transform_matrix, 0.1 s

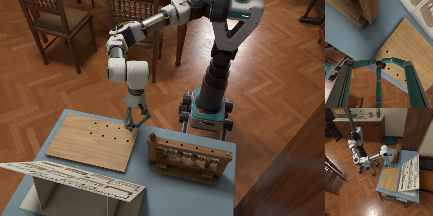R 623 -376 873, 8 -8 -99, 11 -99 9, 21, tips 0 -15 199, 15 8 199, -16 9 199. Base. Camera 1220 -183 1758, -63 -8 -77, -18 98 5
matrix: 0.991 0.110 0.081 0.623 0.116 -0.990 -0.077 -0.376 0.072 0.086 -0.994 0.873; gripper: 0.021; thumb: 0.000 -0.015 0.199; index: 0.015 0.008 0.199; middle: -0.016 0.009 0.199
base: 0.000 0.000 0.000

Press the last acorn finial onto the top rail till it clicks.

matrix: 0.981 -0.063 0.183 0.630 -0.041 -0.992 -0.119 -0.352 0.189 0.109 -0.976 0.900; gripper: 0.005; thumb: 0.000 -0.012 0.198; index: 0.007 0.004 0.197; middle: -0.009 0.006 0.197
